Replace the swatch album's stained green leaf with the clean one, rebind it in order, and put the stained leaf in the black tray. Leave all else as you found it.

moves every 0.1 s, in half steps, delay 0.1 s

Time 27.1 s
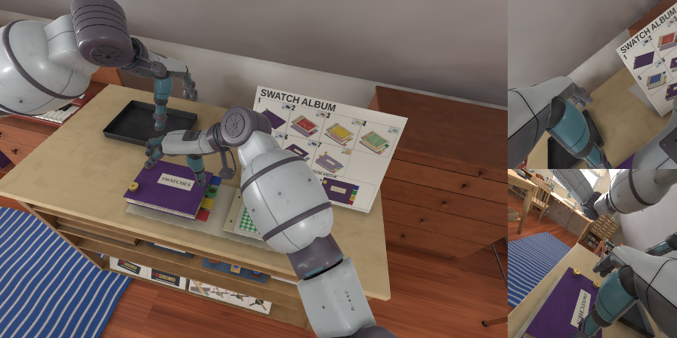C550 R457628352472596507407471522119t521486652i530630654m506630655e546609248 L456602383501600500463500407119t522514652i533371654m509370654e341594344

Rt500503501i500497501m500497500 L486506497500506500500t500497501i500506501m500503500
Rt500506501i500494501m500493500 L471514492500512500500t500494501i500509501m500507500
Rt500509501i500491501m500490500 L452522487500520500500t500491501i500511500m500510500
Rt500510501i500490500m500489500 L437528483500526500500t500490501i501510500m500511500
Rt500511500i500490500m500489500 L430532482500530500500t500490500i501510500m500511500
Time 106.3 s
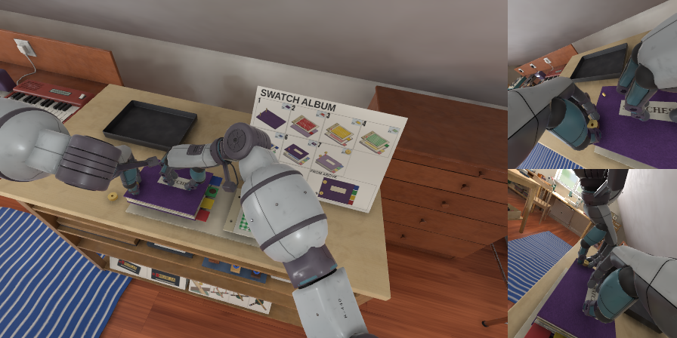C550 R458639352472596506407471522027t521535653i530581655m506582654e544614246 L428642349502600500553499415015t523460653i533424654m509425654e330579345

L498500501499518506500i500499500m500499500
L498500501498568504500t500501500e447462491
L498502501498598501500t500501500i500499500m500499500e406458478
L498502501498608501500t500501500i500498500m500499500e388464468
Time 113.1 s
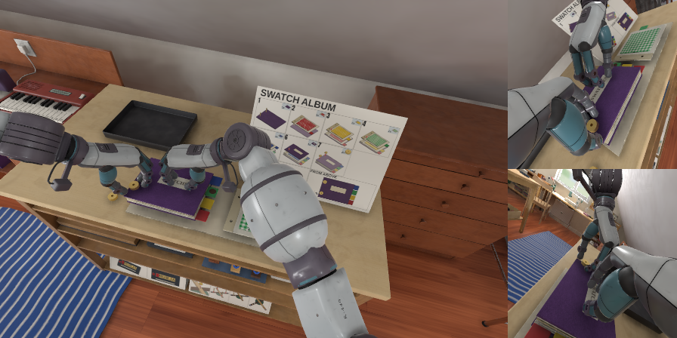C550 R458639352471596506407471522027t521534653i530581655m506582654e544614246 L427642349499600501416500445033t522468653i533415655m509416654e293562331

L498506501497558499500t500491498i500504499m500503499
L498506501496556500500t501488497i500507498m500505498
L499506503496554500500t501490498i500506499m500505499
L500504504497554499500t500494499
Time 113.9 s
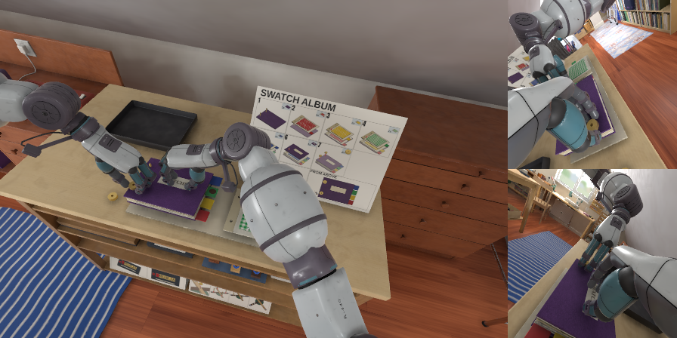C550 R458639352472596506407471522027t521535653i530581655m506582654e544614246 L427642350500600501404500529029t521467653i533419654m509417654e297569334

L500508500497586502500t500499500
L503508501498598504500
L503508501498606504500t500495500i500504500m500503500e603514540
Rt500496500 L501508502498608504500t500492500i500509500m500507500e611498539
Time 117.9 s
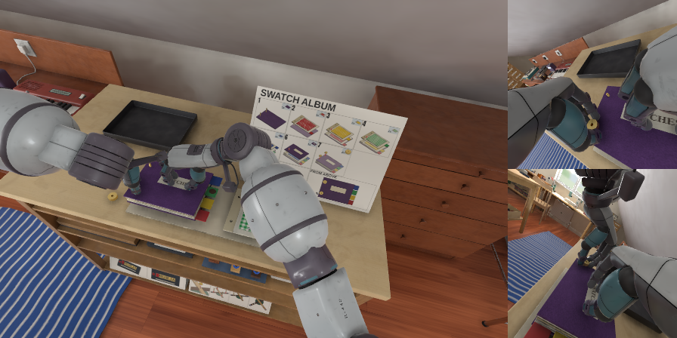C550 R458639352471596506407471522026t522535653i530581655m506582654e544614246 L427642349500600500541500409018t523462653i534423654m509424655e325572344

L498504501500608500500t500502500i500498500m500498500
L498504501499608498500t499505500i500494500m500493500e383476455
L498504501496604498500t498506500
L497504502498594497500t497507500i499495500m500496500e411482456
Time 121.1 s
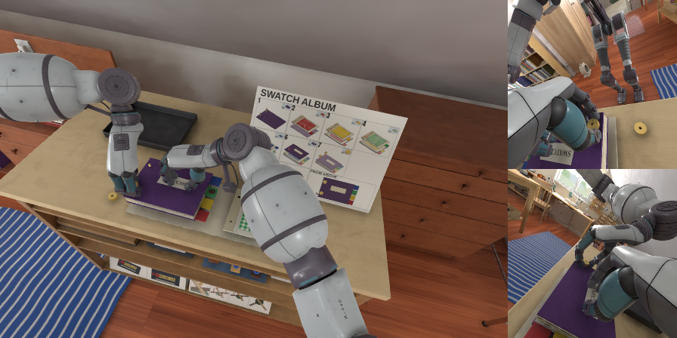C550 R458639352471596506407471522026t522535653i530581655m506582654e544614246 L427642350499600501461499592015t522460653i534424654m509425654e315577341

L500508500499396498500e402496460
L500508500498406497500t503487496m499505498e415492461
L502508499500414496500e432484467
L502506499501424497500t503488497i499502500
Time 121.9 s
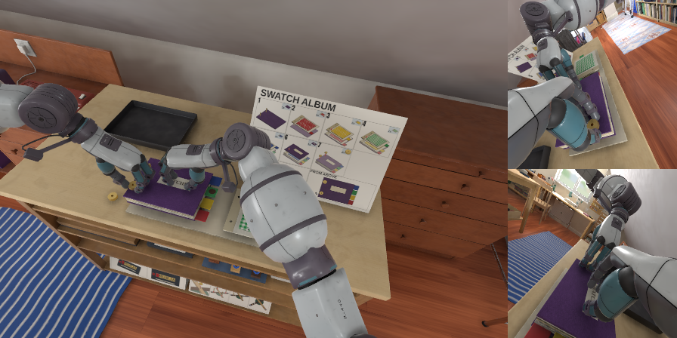C550 R458639352471596506407471522027t521535653i530581655m506582654e544614246 L427642350499600500400499492015t522461653i534425654m508426654e291572330

L503506501500436500500t503486496
L504504500500434500500
L504504500502428499500
Rt500495501 L506504501502424499500t504488496e531522516
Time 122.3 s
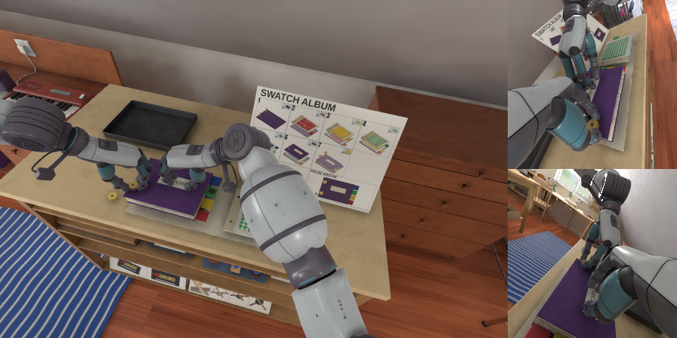C550 R458639352471596506407471522027t521534653i530581655m506582654e544614246 L427642350499600499416499446015t522460653i534424654m508426654e291575330

L506504501502418499500
Rt500496501 L506502501503408501500e574528536
L506500501501398502500
L507500503501394502500e616532546
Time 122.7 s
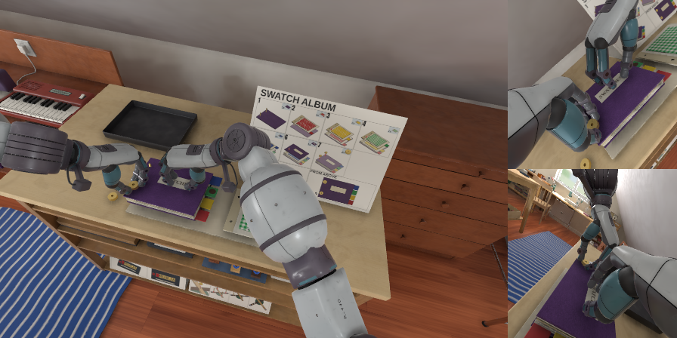C550 R458639352471596506407471522027t521534653i530581655m506582654e544614246 L427642349501600499465500406015t523460652i534424654m508426654e304581336

L507498503502396503500
Rt500497501 L506498501502412503500e611528530
L504498500500428504500t503488497i499504498e589504525
L504498500500436504500t503489497e579450528
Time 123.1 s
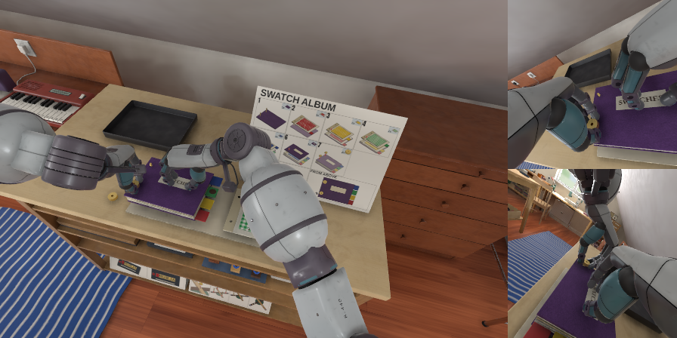C550 R458639352471596506407471522027t521535653i530581655m506582654e544614246 L427642350502600500534499406015t523459652i534423654m508425654e325586342

L503498501500454504500t501495499i499502499m500502499e558428525
Rt500497501 Lt499501500i500501500m500501500e532448513
L501498502499522503500t499501500i500500501m500499500e488460503
L499500503500570500500t500501500
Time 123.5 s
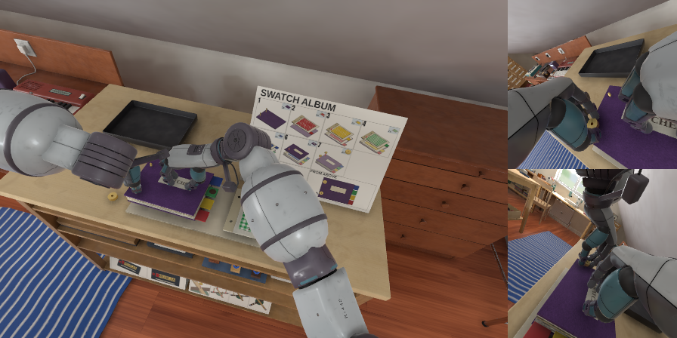C550 R459639352471596506407471522026t521535653i530581655m506582654e544614246 L428642349500600500555500417017t523460652i534422654m508424655e331574345

L498500501499600498500t500501500i500499500e403460476
L498502501497608499500t500502500m500499500
L501502502499606498500t500505500i500496500m500496500e385478459
L501504502498604497500i500496500m500495500
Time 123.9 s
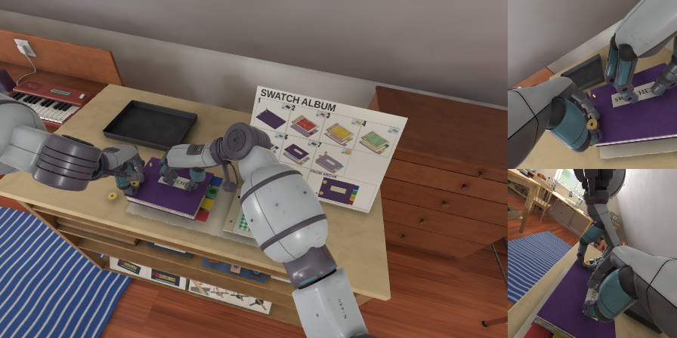C550 R458639352472596506407471522027t521534653i530581655m506582654e544614246 L428642350498600500485500401020t523462653i534421655m508422655e309567340

L500504500498598497500i500496500e404482456
L497504502498586497500t500499500m500499500
L498506501496576498500m500501500
L499506503496568498500e471480483
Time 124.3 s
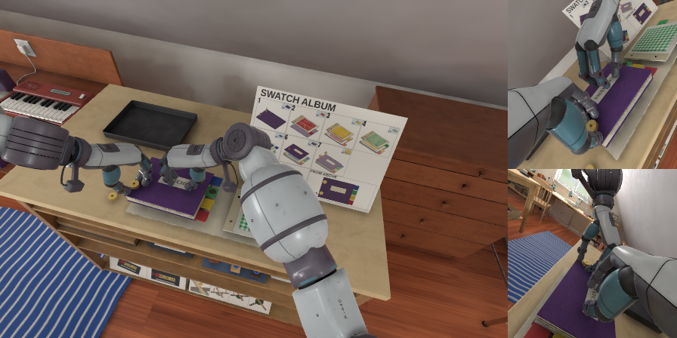C550 R458639352472596506407471522027t521535653i530581655m506582654e544614246 L428642350498600501425500434027t523465653i534417654m508418655e295563333

L499506503496562498500
L499506503496558498500
L499506503496556500500
L499506503496556500500
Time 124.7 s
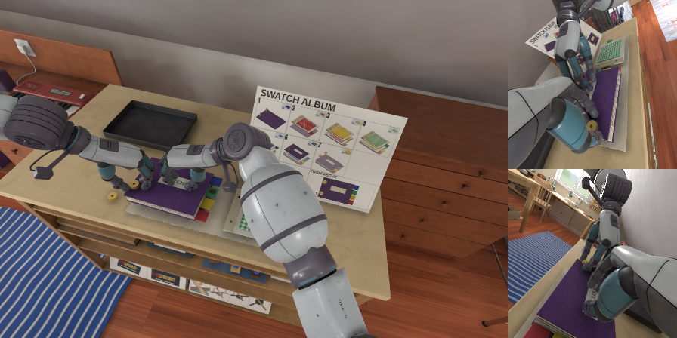C550 R458639352471596506407471522027t521535653i530581655m506582654e544614246 L428642350500600501403500476026t523464653i534417654m508419655e293559332

L502506503496554500500
L502506503498554501500t499499499i501501500e515542509
L501506502498558501500e518568510
L500508500497568502500e529586513
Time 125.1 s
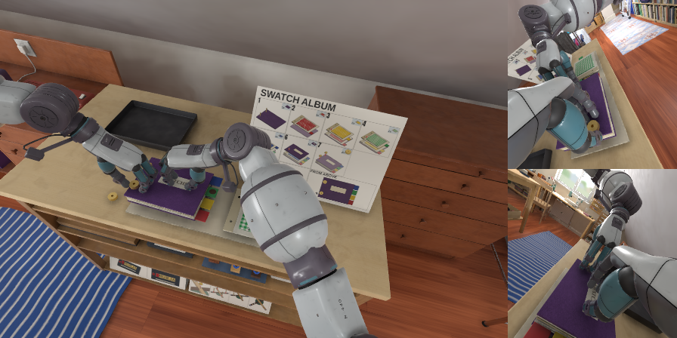C550 R458639352472596506407471522026t521535653i530581655m506582654e544614246 L428642350500600502402500517027t523465652i534417654m508419655e296567333

L501508502497578502500i500501500e554574523
Rt501496501 L501508502497590502500e574544532
L503508501498600504500e595524540
L503508501498606504500t498504501i499503500m501503500e608512541
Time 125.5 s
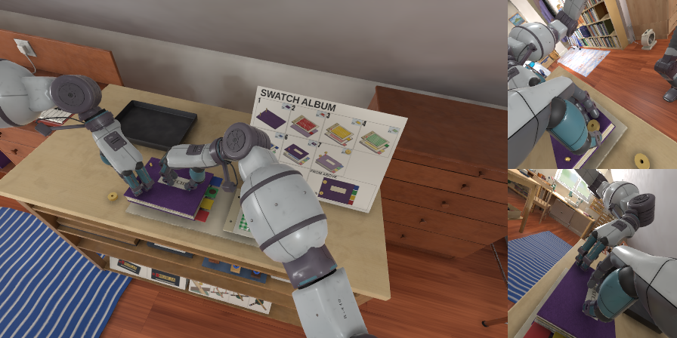C550 R458639352472596506407471522026t522535653i530581655m506582654e544614246 L428642350502600501430500572026t523464652i534418654m508419655e310577339

L501508502499608506500t499504501i499506500m501505500e610502537
L501508502500588504500t499503501i500509500m501505500e592500527
L501508502500546504500i500504500m500506499
hold
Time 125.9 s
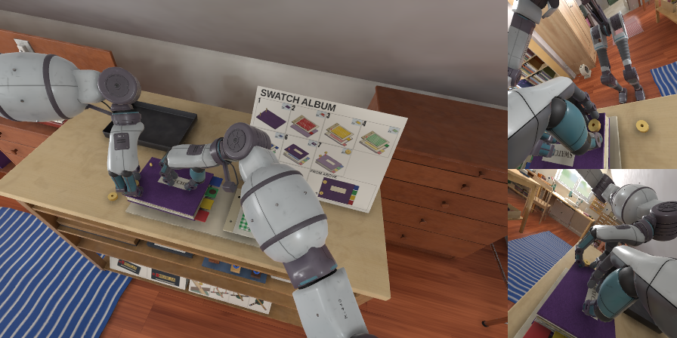C550 R459639352471596506407471522026t522536653i530581655m506582654e544614246 L429642350502600500492500600024t522468653i534423655m509424655e326578344

Lt500495499m500502499
Lt501490499i499504499m500502499
Rt500495500 Lt501487497i499506498m500503498
hold
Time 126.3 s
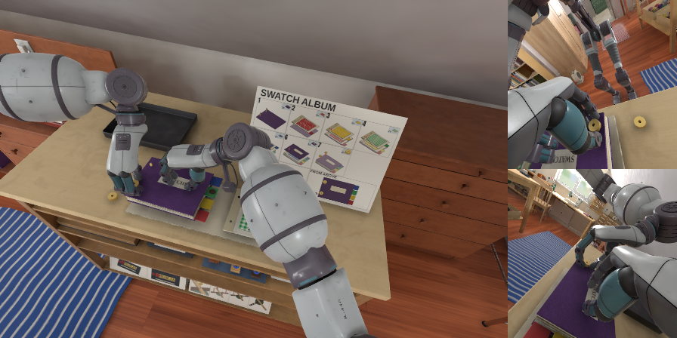C550 R458639352471596506407471522026t522535653i530581655m506582654e544614246 L428642350501600500494500600018t522463653i533423655m509428653e327578344

Lt501490498i499508498m500504499
Rt500495501
hold
Lt501490497m500504499
Lt501489497i500509498
Rt500496501
hold
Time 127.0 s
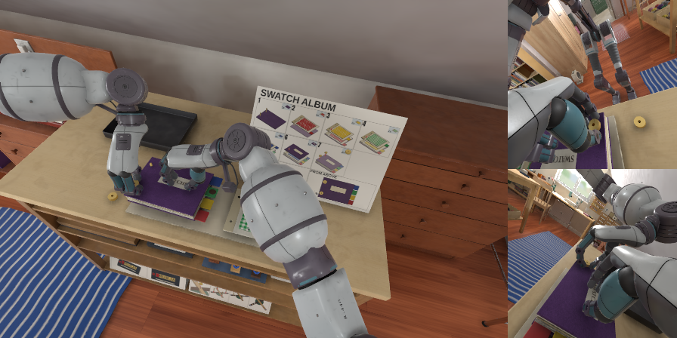C550 R458639352471596506407471522027t521535653i530581655m506582654e544614246 L428642350501600500494500600015t522462653i534424655m509430653e327577344

hold
L497506502501486502500
L497504502501456502500
L497500502500432500500
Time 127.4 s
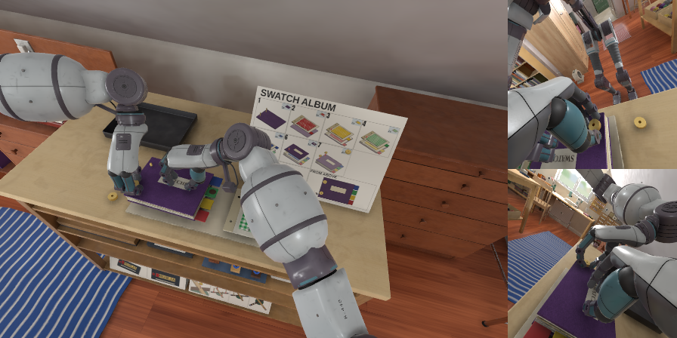C550 R458639352471596506407471522026t521535653i530581655m506582654e544614246 L428642350500600501485499599015t521462652i535425655m509430654e323578343

L497496499499424498500
L497494499499424498500
L497492499499424498500
L498494497499424498500t504489498i498507498m499505498
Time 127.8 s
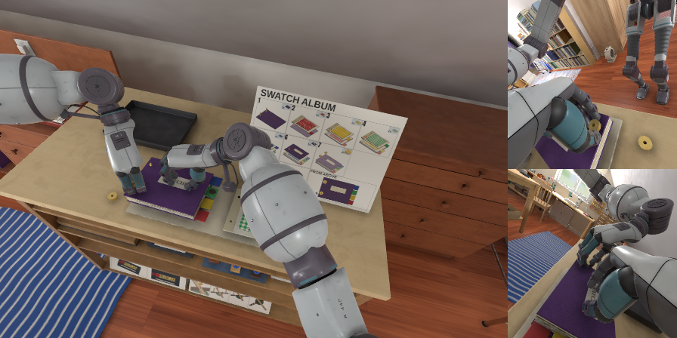C550 R458639352471596506407471522026t522535653i530581655m506582654e544614246 L428642351499600501435499576015t520462652i535425655m509429654e308579338

L498498497499424498500
L498500497501424497500
L499498498501424497500
L499496498499424498500
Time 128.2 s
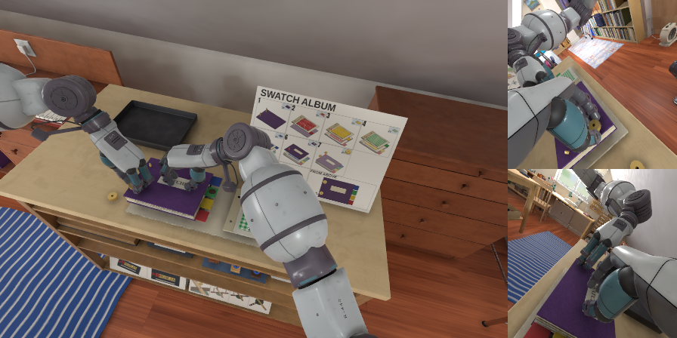C550 R458639352471596506407471522026t522535653i530581655m506582654e544614246 L428642350499600501404499529015t521463653i534425655m509430654e295577332

L501498497499424498500
L501498497501424497500
Rt498496501 L501498497501422497500
L501498497502422499500t504488497m500503499
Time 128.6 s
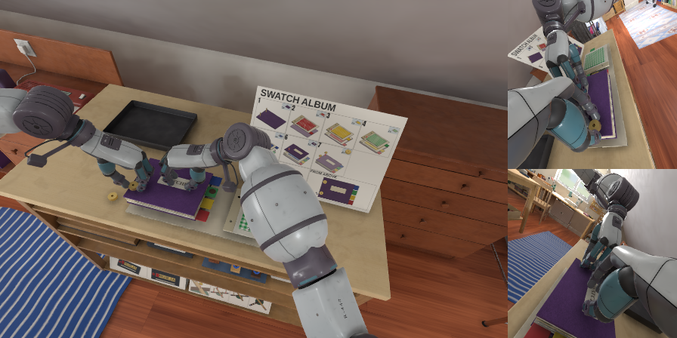C550 R458639352471596506407471522026t522535653i530581655m506582654e544614246 L427642350499600500404499473015t521463653i534425655m509431654e290576329

L503498498502424499500
Rt498496501 L504498500502424499500
L504498500502424499500
L504498500503424501500
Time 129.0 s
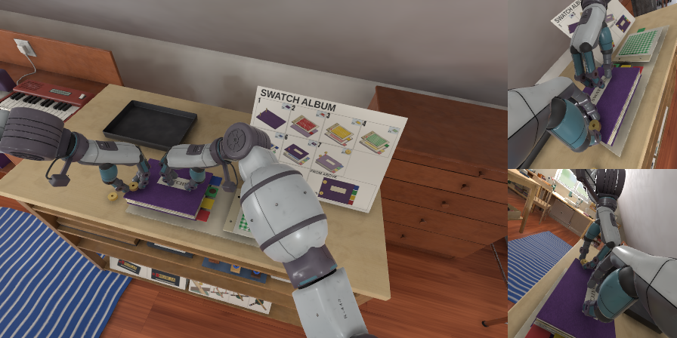C550 R458639352472596506407471522027t521534653i530581655m506582654e544614246 L427641350500600499433499426015t521463653i534425655m509431654e295582331

Rt499497501 L504498500501422502500
L506498501501422502500
L506500501501424502500
L506500501501424502500
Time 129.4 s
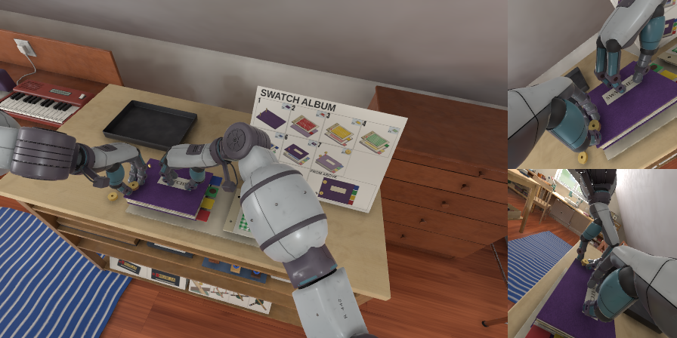C550 R458639352472596506407471522027t521534654i530581655m506582654e544614246 L427641350501600499484499401015t521463653i534425655m509431654e309589337

Rt499498500 L506500501501432502500
L504500500502460503500
hold
hold
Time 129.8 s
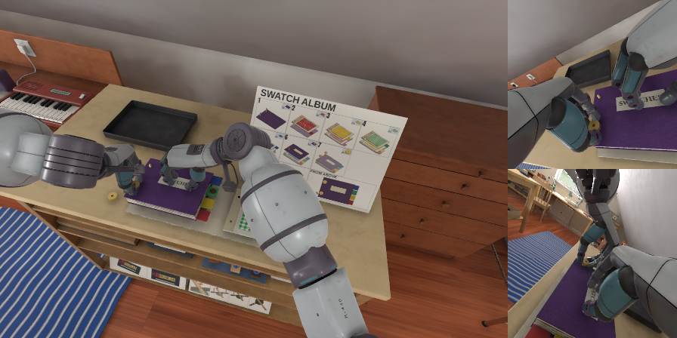C550 R459639352472596506407471522027t521534653i530581655m506582654e544614246 L427641349500600500522500402015t522463653i534425655m509431654e320594339

L500500500500500500500
hold
hold
hold
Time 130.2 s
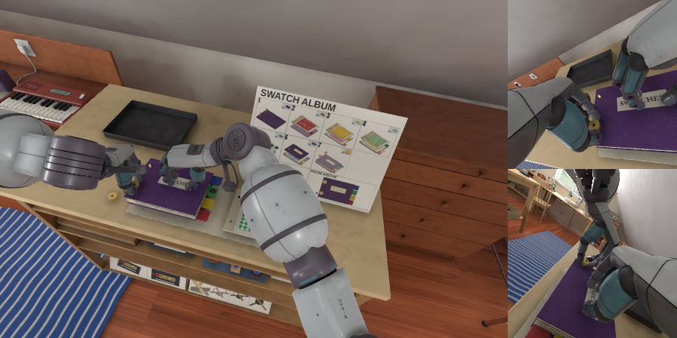C550 R458639352472596506407471522027t521534653i530581655m506582654e544614246 L427641349500600500522500402015t522463653i534425655m509431654e320594339

L501502502
hold
hold
hold
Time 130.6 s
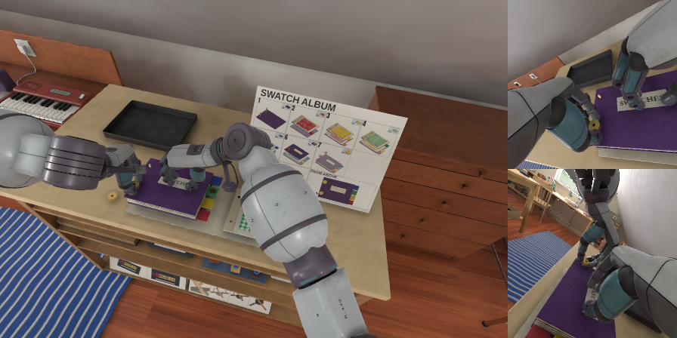C550 R458639352472596506407471522027t521534653i530581655m506582654e544614246 L427641349500600500522500402015t522463653i534425655m509431654e320594339

hold
Lt502493498i499505498m500501499
Rt500498500 Lt500499500i500501500m500501500
Lt500501500i500499500m500499500
hold
Rt500498501 L500500500t500501500i500499500m500498500
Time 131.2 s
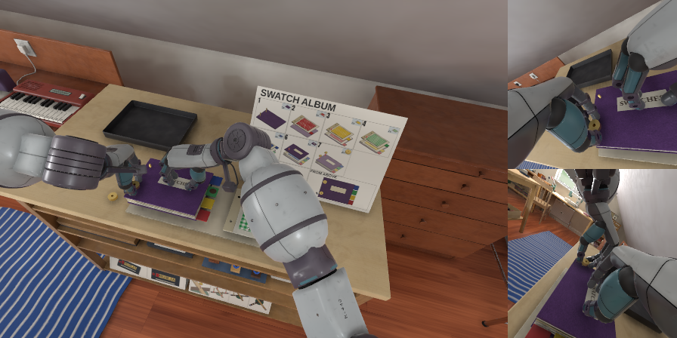C550 R458639352472596506407471522027t521534653i530581655m506582654e544614246 L427641349500600500522500402018t522465653i534423655m509430654e320594339

Li500499500
Rt500499501 Lt500504500i500496500m500496500
Lt500505500i499493500m500489500
Li499495500m500486500
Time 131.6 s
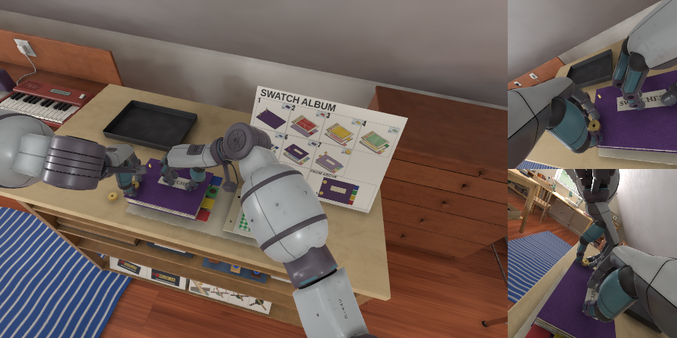C550 R459639352472596506407471522026t521535653i530581655m506582654e544614246 L427641349500600500522500402025t522468653i534419655m509425654e320594339

Lt500501500m500491501
Lt499498500m500498501
hold
Rt500498500 L501502502
L504502502t500499500e500488504
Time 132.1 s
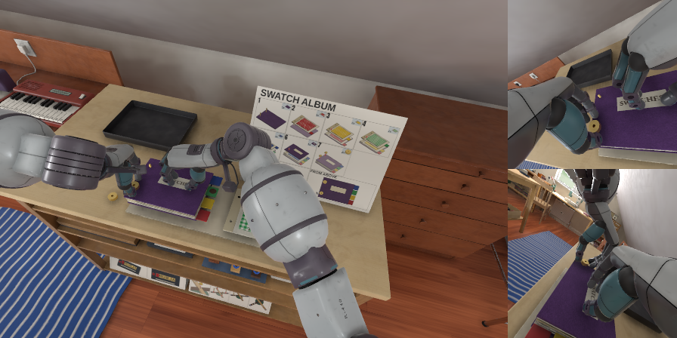C550 R459639352472596506407471522026t521535653i530581655m506582654e544614246 L427641349500600500522500402030t521467653i533417655m509417655e320594339

L504502502500518500500e487474501
L502502503500560500500
L498504501498594501500e398464469
Rt500497501 L497502502499604498500
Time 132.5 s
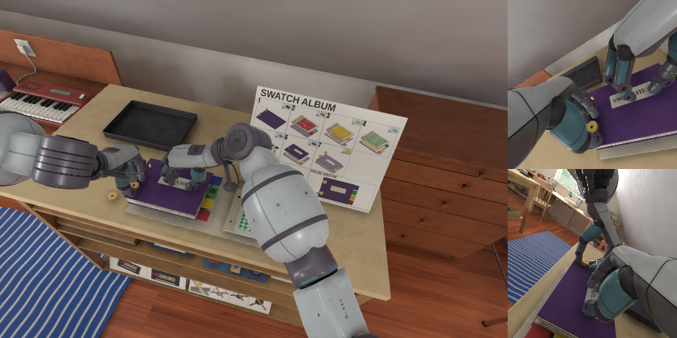C550 R459639352472596506407471522026t521535653i530581655m506582654e544614246 L428642350498600500482500402030t521467653i533417655m509417655e309587337

Rt500497501 L497500502498602497500e400468456
L498502504498592497500
L499502503498582497500e443470472
L499502503497576495500
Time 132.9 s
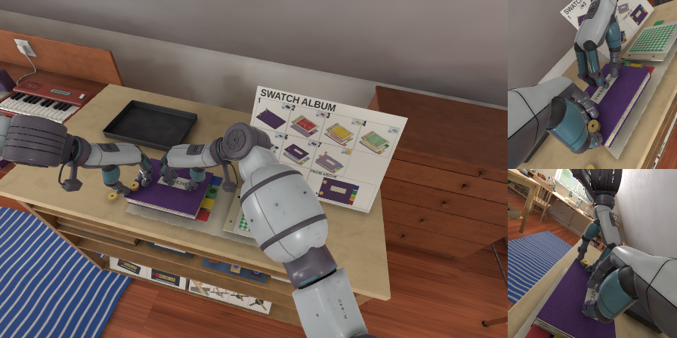C550 R458639352472596506407471522027t521534653i530581655m506582654e544614246 L428642350498600501423499436030t521467653i533417655m509417655e293580330

L499504503496570498500
L498504504496566498500
L499504503496566498500i501500499
L499504503499566498500
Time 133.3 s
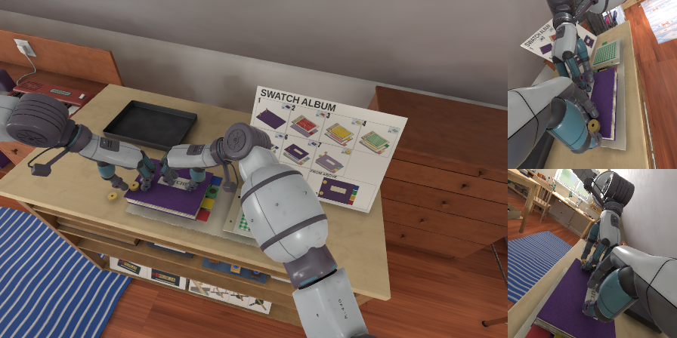C550 R458639352472596506407471522027t521534653i530581655m506582654e544614246 L428642350499600501401499483030t521467653i533417655m509417655e290577329

L501504502499566498500e520496513
L502502503497566499500e532512518
L500502504497574502500e546558516
L501504502497584502500e564580519
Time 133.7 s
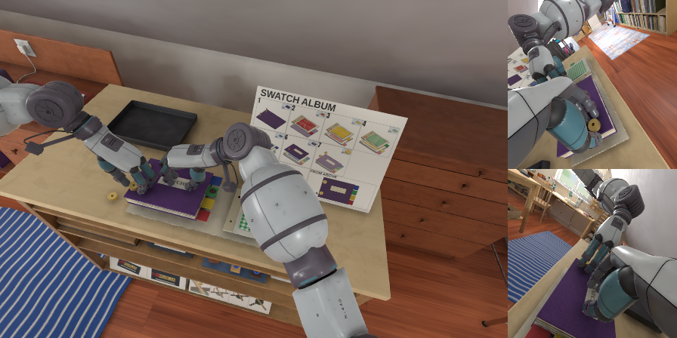C550 R458639352472596506407471522027t521535653i530581655m506582654e544614246 L428642350500600501406500534030t521467653i534417654m509417655e297582332

L501506502498592501500
L501504502498602501500i499500501
L502506503499608503500t500496500i500501501m500503500
L502506503500608504500t500494500i500505501m500505500e611496539
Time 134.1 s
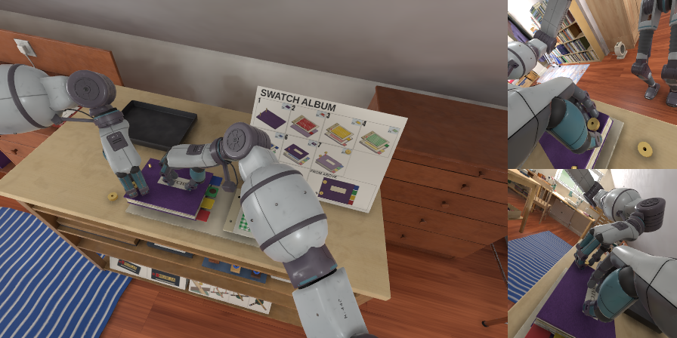C550 R458639352472596506407471522027t521535653i530581655m506582654e544614246 L428642350502600500454501589029t521466653i533417655m509418655e315591338

L499508503499588506500i500509500m500505500
L499508503499546506500t499495500i500506500m500505500
L499508503t499495500i500501499m500505500
Lt499495500m500502500
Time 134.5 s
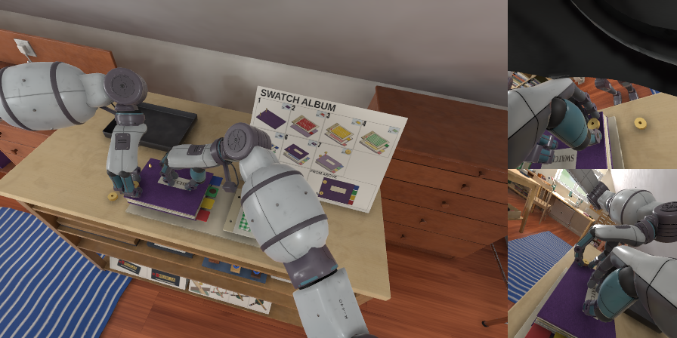C550 R458639352472596506407471522026t521535653i530581655m506582654e544614246 L428642350501600500493500600018t522461654i534421655m509423655e327589342

Lt500496499i499506499m500502499
Lt501492497i499510498m500505497
Lt501488496i498512498m500507497
L499506503500486500500
